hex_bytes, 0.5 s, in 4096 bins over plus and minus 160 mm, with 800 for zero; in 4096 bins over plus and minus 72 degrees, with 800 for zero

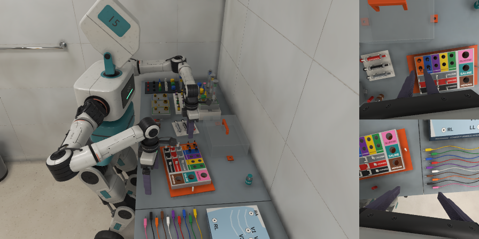R -95 826 750, 0 100 0, -13 0 -99, 128. L 71 873 1104, 0 100 0, 20 0 -98, 29. Base. Camera 994, 1 58 82, 100 -2 0

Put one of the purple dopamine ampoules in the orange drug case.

8008008008008008000008D627E84780480482AC62800800800
